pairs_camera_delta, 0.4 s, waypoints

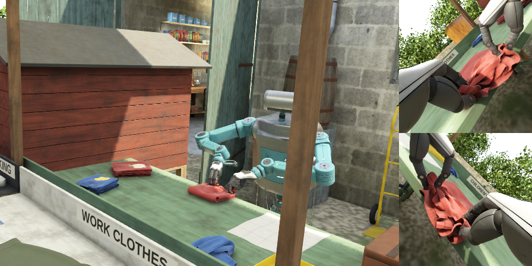R 73 274 2133, -21 96 -21, -29 -26 -92, 0, tips 16 44 122, 21 56 125, 4 55 124. L 166 297 2038, -46 89 5, 83 41 37, 3, tips 17 -40 123, 21 -59 125, 4 -57 124. Base. Camera 718, 6 -98 -20

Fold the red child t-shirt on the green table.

R: position x=+2 y=+0 z=+2 rotation rx=+0.3 ry=+0.1 rz=-0.2 thumb thumb_x=+2 thumb_y=+19 thumb_z=-9 index index_x=-1 index_y=-16 index_z=-7 middle middle_x=+0 middle_y=-5 middle_z=-2 | L: position x=+3 y=+2 z=+3 rotation rx=+0.2 ry=+0.2 rz=-0.7 grip=-3 thumb thumb_x=+1 thumb_y=-22 thumb_z=-10 index index_x=-1 index_y=+18 index_z=-8 middle middle_x=+1 middle_y=+7 middle_z=-3
